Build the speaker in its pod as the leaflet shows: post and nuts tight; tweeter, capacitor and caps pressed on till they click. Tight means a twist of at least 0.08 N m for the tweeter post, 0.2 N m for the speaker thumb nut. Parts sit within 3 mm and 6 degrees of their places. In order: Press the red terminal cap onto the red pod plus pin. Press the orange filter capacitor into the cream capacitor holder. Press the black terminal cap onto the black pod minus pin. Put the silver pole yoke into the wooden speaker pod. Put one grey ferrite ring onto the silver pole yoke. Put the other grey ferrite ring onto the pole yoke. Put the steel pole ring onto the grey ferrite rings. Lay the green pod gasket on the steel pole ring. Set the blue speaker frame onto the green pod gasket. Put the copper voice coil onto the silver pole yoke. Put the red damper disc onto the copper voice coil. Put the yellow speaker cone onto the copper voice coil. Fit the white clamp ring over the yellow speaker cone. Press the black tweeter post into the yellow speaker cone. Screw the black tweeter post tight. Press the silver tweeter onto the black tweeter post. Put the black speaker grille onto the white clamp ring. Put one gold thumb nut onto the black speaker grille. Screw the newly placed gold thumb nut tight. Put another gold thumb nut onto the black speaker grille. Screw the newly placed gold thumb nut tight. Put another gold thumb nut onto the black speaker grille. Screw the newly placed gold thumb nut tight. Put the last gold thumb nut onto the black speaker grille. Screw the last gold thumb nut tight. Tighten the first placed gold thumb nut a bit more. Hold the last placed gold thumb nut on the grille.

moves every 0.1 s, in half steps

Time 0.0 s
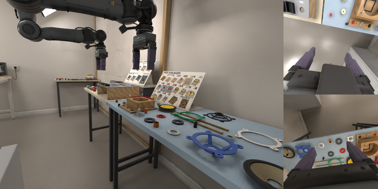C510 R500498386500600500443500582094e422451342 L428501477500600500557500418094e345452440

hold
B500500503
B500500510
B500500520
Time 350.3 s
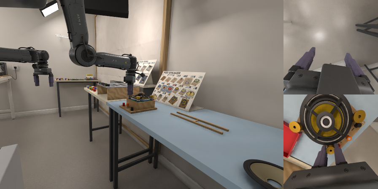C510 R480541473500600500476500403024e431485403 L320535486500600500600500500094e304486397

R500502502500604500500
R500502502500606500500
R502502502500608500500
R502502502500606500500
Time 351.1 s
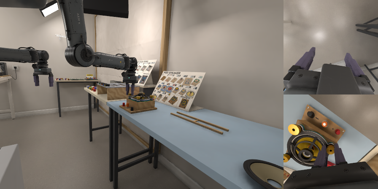C510 R479542473499600499405500531024e431486397 L320535486500600500600500500094e304486397

R504502503500606500500
R504502503500606498500
R504502503500606498500
R504502503500608500500
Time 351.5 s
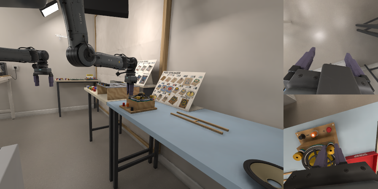C510 R479542473499600500458500591024e433486397 L320535486500600500600500500094e304486397

R504502503500608500500
R504502503500608498500
R506502501500608498500
R506502501500606500500
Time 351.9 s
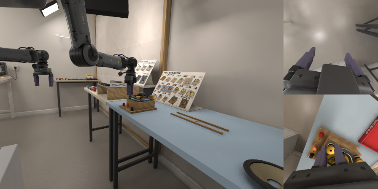C510 R479542473499600500538500592024e435485399 L320535486500600500600500500094e304486397

R504502501498606500500
R504502501498606500500
R504502501500606500500
R504502499498608500500
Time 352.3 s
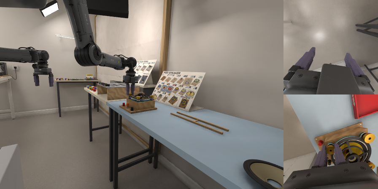C510 R479542473499600500594501535024e438484402 L320535486500600500600500500094e304486397

R504502499498608500500e510496514
R504502499500608500500e501498506
R502502498500606500500e497500504
R502502498498606500500e498500502
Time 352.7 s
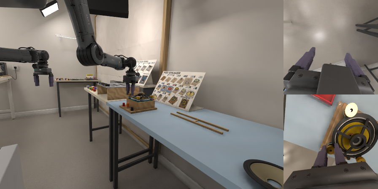C510 R480542473499600500589501455024e439484404 L320535486500600500600500500094e304486397

R502502498498608500500e500498502
R502502498498602500510e503500507
R502502500498574500509
R502502500498540500500
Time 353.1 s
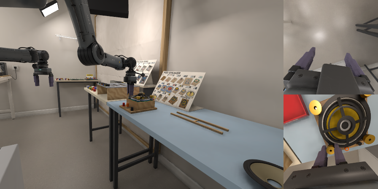C510 R480542473499600500544500410027e440483405 L320535486500600500600500500094e304486397

R502502500500518500500
hold
hold
hold
hold
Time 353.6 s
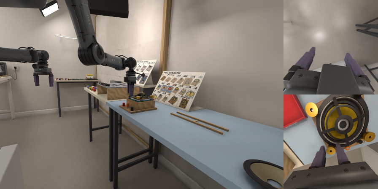C510 R480542473499600500540500408033e440483406 L320535486500600500600500500094e304486397

hold
R500500500500454500500
R500500500500408500500
R498500498500396500500
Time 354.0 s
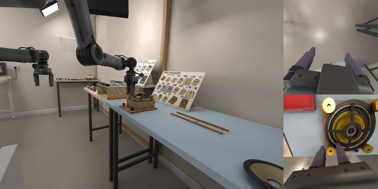C510 R480542473499600499576500435033e439484404 L320535486500600500600500500094e304486397

R498502500500396500500
R500500500502396500500
R500500500502396500500
R500500500502396500500
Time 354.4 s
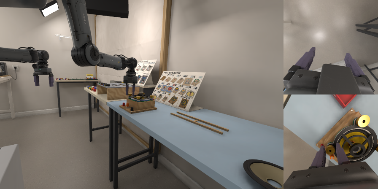C510 R480542473500600499599500510033e436485400 L320535486500600500600500500094e304486397

R500500500502396500500
R500500500500396500500
R500500500500396500500
R500500500502396500500
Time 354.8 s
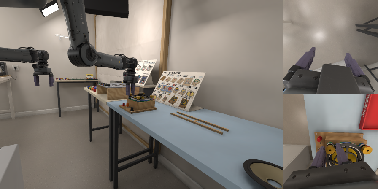C510 R480542473500600500561500580033e434485397 L320535486500600500600500500094e304486397

R500500500502396502500
R500500500500396500500
R500500502500396500500
R500500500500396500500
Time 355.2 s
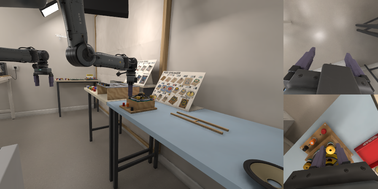C510 R480542473500600499484501599033e432486397 L320535486500600500600500500094e304486397

R500500500502396500500
R500500500502396502500
R500500500500396502500
R500500500500396500500
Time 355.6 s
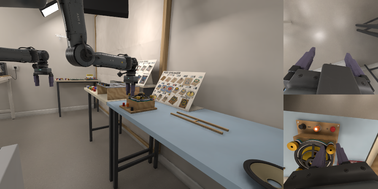C510 R480542473500600500417500556033e431485398 L320535486500600500600500500094e304486397

R500500500500396500500e503498517
R500500500500396500500
R500500500500396500500
R500500500500396500500
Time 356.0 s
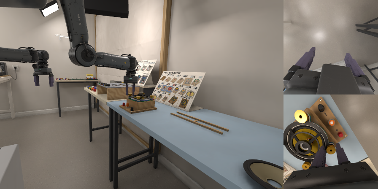C510 R480542473500600500403500477033e432485401 L320535486500600500600500500094e304486397

R500500500500396502500
R500500500500396502500
R500500500502396500500
R500500500502396500500
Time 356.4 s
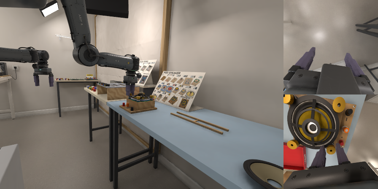C510 R480542473500600500449500414033e434484405 L320535486500600500600500500094e304486397

R500500500500396500500e508496515
R502498502500396500500e501500504
R500500500500396500500e498500502
R498502498500396500500e500500500
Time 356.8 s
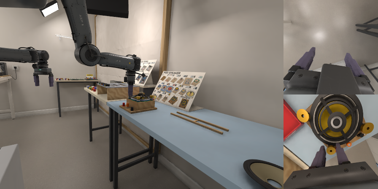C510 R480542473500600500528500404033e435484407 L320535486500600500600500500094e304486397

R500500500500396500500e500500500
R500500500500394500500e498500498
R500500500500394500500e500500500
R498500500500396500500e500500500
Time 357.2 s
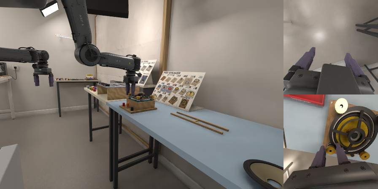C510 R480542473500600500589500454033e435484407 L320535486500600500600500500094e304486397

R500500500502402500467
R500500500500428500500e505498507
R502500500500460500500
R500500500500484500500
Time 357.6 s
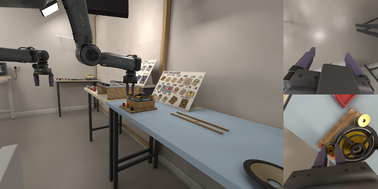C510 R480542473500600500600500499025e435483408 L320535486500600500600500500094e304486397

R502500500500496500500
hold
hold
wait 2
R502500500500546500500
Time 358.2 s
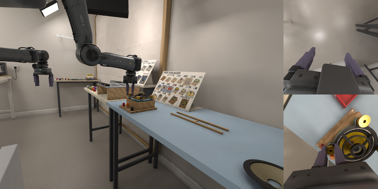C510 R480542473500600500600500495024e435483409 L320535486500600500600500500094e304486397

R502500500500592500500
R502500500500604500500
R502500500498604500500
R502500500498604500500
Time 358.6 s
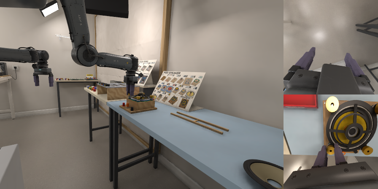C510 R480542473499600500573500432024e433485404 L320535486500600500600500500094e304486397

R502500500500606500500
R502500500500604500500
R502500500500604500500
R502500500498604500500
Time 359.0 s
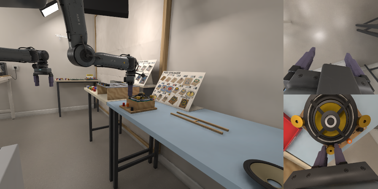C510 R480542473499600500490500401024e431485401 L320535486500600500600500500094e304486397

R502500502498604500500
R502500502498604500500
R502500502498604500500
R502500502498604498500
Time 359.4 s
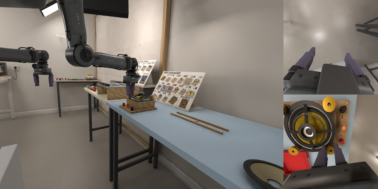C510 R480542473499600500421499439024e431486398 L320535486500600500600500500094e304486397

R502500502500604498500
R502500502500606500500
R502500502500604500500
R502500502500604500500
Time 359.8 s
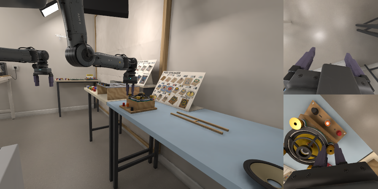C510 R479542473499600500401500516024e431486397 L320535486500600500600500500094e304486397

R504500503500604500500
R504500503500604500500
R504500503498604500500
R504500503498604500500
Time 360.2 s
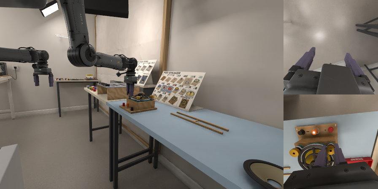C510 R479542473499600500444500583024e433486398 L320535486500600500600500500094e304486397

R504500503500604500500
R504500503500604498500
R504500501498604498500e519494521
R504500501498606500500
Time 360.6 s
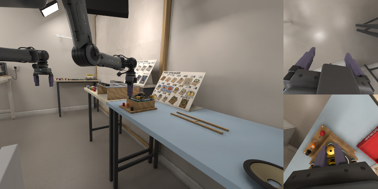C510 R479542473500600500522500598024e436485401 L320535486500600500600500500094e304486397

R504500501500606500500
R504500501500604500500
R504500501498604500500e511498510
R504500501498604500500e504500501
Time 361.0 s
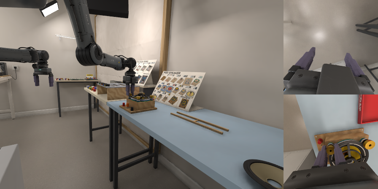C510 R479542473499600500586500551024e439484404 L320535486500600500600500500094e304486397

R504500501500604500500e502498500
R504500501500604500500e502498500
R504500501498606500500e502500500
R502500500498606500500e502498500
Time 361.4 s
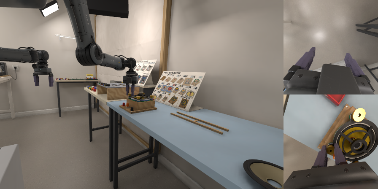C510 R480542473499600500596500472024e439484404 L320535486500600500600500500094e304486397

R502500500500604500500e502500498
R502500500500604500500e504498503
R502500500498600500510e505496507
R502500500498572500509
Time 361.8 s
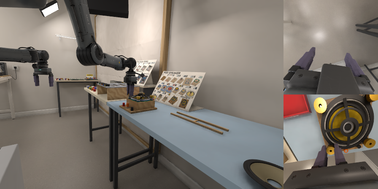C510 R480542473499600500550500414024e439484405 L320535486500600500600500500094e304486397

R502500500500538500500
R502500500500516500500
hold
hold
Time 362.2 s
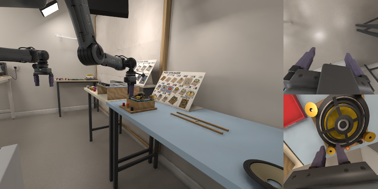C510 R480542473499600500540500408033e439483406 L320535486500600500600500500094e304486397

hold
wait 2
R500500500500456500500
R500500500500410500500
R500500500500396500500
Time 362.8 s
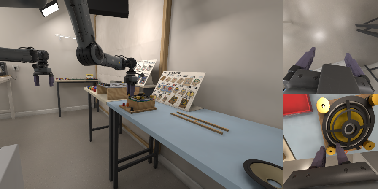C510 R480542473499600499561500421033e439484404 L320535486500600500600500500094e304486397

R500500500502394500500
R500498500502394500500
R500500500502396500500
R498500500502398500500
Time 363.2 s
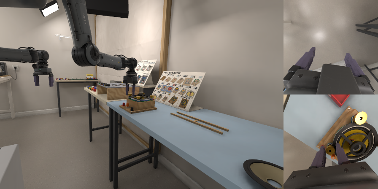C510 R480542473500600499600500491033e436485400 L320535486500600500600500500094e304486397

R498500500502396500500
R500500500500396500500
R500500500500396500500
R502500500502396500500
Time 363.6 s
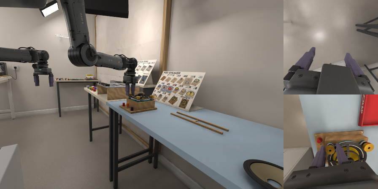C510 R480542473500600499575500566033e433485397 L320535486500600500600500500094e304486397

R500500500502396500500
R500500500500396500500
R500500500500396500500
R500500500500396502500
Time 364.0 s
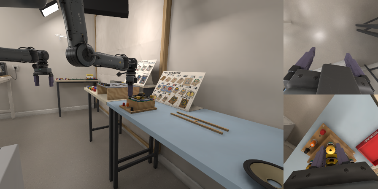C510 R480542473500600500494500600033e432486397 L320535486500600500600500500094e304486397

R500500500500396502500
R500500502502396500500
R500500500502396500500
R500500500500396500500
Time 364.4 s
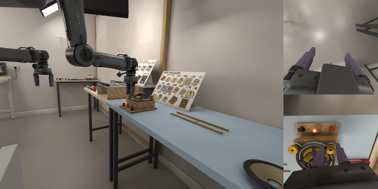C510 R480542473500600500423500564033e431485398 L320535486500600500600500500094e304486397

R500500500500396500500
R500500500500396500500e505498521
R500500500500396500500
R500498500500396500500
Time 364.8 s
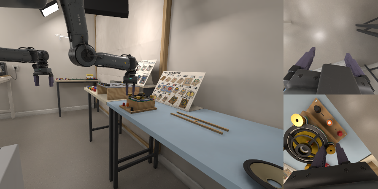C510 R480542473500600500400500498033e432485401 L320535486500600500600500500094e304486397

R500500500500396502500
R500500500500396502500
R500500500500396500500
R500500500500396500500
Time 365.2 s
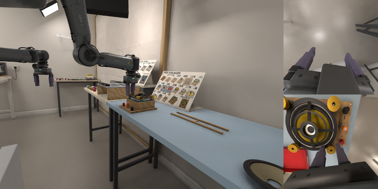C510 R480542473500600500441500419033e434484406 L320535486500600500600500500094e304486397

R500500500500396500500e507496509
R500500500500396500500e498500498
R500502498500396502500e498500500
R500500500500396502500e500500502
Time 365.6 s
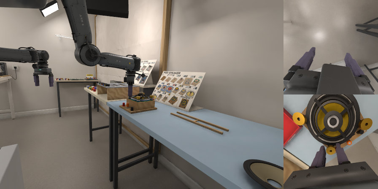C510 R480542473500600500508500400033e435484407 L320535486500600500600500500094e304486397

R500498502502396500500e500500500
R500500500502394500500e500502498
R500502498500394500500e500500498
R500500500500396500500e502500500
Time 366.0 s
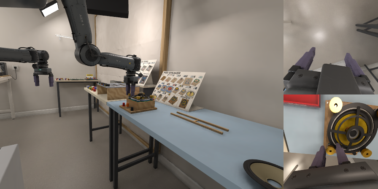C510 R480542473499600500584500446033e435484407 L320535486500600500600500500094e304486397

R500500500502402500467
R500500500502428500500e503498507
R500498500500460500500
R498500500500484500500
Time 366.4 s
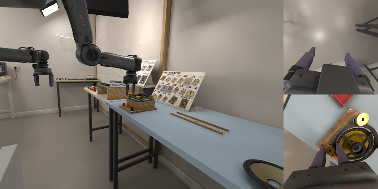C510 R480542473499600500600501498033e436483408 L320535486500600500600500500094e304486397

R500500502500496500500
hold
hold
hold
hold
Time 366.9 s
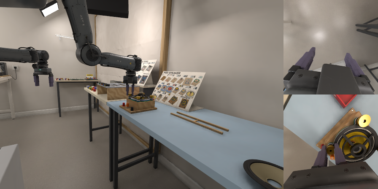C510 R480542473499600500600501500025e436483408 L320535486500600500600500500094e304486397

R502500500500546500500
R502500500500590500500
R502500500500604500500
R502500500498604500500
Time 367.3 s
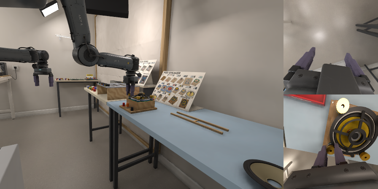C510 R480542473500600500579500439025e434484405 L320535486500600500600500500094e304486397

R502500500498604500500
R502500500500606500500
R502500500500604498500
R502500500500604498500
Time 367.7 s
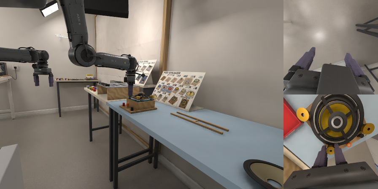C510 R480542473499600500520500402024e432485401 L320535486500600500600500500094e304486397

R502500500500604500500
R502500502500604500500
R502500502498604500500
R502500502498604500500
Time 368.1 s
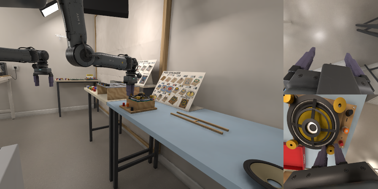C510 R480542473499600500435499424024e431486398 L320535486500600500600500500094e304486397

R502500502500604500500
R502500502500604500500
R502500502500604500500
R502500502498604500500
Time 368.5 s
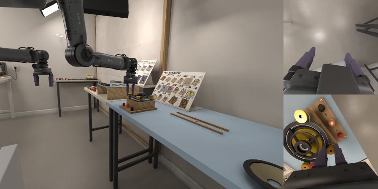C510 R480542473499600500400499496024e431486397 L320535486500600500600500500094e304486397

R502500502498604500500
R504500503500606500500
R504500503500604498500
R504500503500604498500
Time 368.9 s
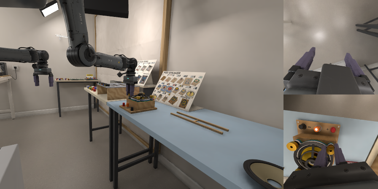C510 R479543473499600500428500570024e433486397 L320535486500600500600500500094e304486397

R504500503500604500500
R504500503500604500500e517496519
R504500503500604500500
R504500501498604500500
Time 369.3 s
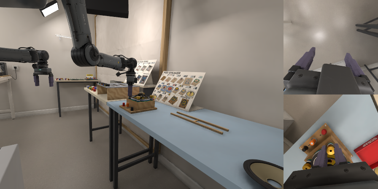C510 R479543473499600500502500600024e436485400 L320535486500600500600500500094e304486397

R504500501498604500500
R504500501498604500500
R504500501498606500500
R504500501498606500500e507496509
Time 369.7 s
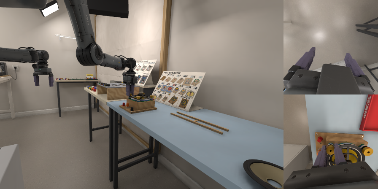C510 R479543473499600500574501567024e439484405 L320535486500600500600500500094e304486397

R504500501498604500500e498500498
R504500499498604500500e500500500
R504500499498604500500e504500501
R504500499498604500500e504500499
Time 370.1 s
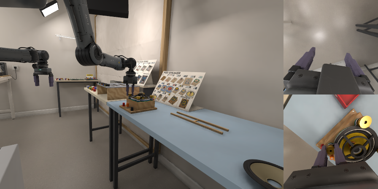C510 R479543473499600500600501492024e438484405 L320535486500600500600500500094e304486397

R502500498498604500500e504500501
R502500500498604500500e504498503
R502500500498604500500e506498503
R502500500498598500510e506500503
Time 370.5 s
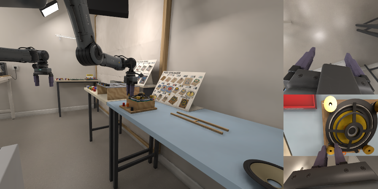C510 R480543473499600500564500423024e438484405 L320535486500600500600500500094e304486397

R502500500500572500509
R502500500500540498500
R502500500498518500500
hold
